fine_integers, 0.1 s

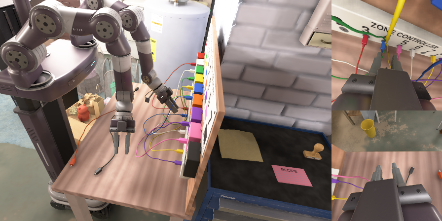R 402 -262 142, 14 -70 -70, -98 -20 0, 30. L 574 93 115, 71 -15 -69, 0 -98 21, 30. Base. Camera 607 -734 769, -8 77 -63, 98 17 8
40231,-26174,14188,19498,-15959,8133,3040,57417,9339,11459,27187,1187,11303,3025,0,0,0

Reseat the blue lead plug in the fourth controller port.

37166,-26451,12309,17976,-17231,7485,3040,57455,10275,11251,26893,1382,11128,3025,3,-3,1
